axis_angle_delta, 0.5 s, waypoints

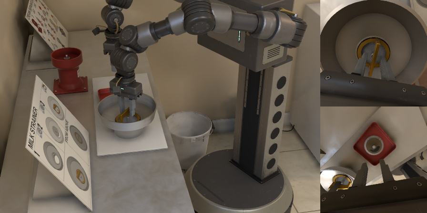R 536 -190 170, 0 0 -100, -81 -58 0, 32. L 621 13 94, 1 0 -100, 41 -91 0, 32. Base. Camera 1366 1264 1006, -49 -69 -53, -81 59 -2

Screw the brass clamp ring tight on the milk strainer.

right position: 0.0 0.0 0.0
left position: 0.0 0.0 3.0; rotation: -0.01 0.00 1.00 39.9
